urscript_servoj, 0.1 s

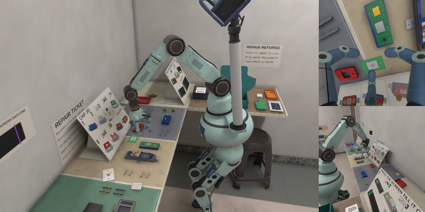R joints -13 32 99 0 50 -13, 441 115 87, -17 0 -98, 89 43 -16, 55, tips 0 -35 136, 31 18 138, -31 18 138. Torso joints 270. Base. Camera 349 1400 897, -1 -89 -45, -100 3 -3
servoj([-0.2253, 0.5667, 1.7282, 0.0065, 0.8784, -0.2196])
rq_move(156)
set_thumb([0.000, -0.035, 0.136])
set_index([0.031, 0.018, 0.138])
set_middle([-0.031, 0.018, 0.138])
set_torso([0.270])
set_base([0.000, 0.000, 0.0000])

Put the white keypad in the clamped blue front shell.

servoj([-0.3307, 0.5989, 1.6720, 0.0272, 0.8875, -0.0326])
set_index([0.032, 0.018, 0.138])
set_middle([-0.032, 0.018, 0.137])
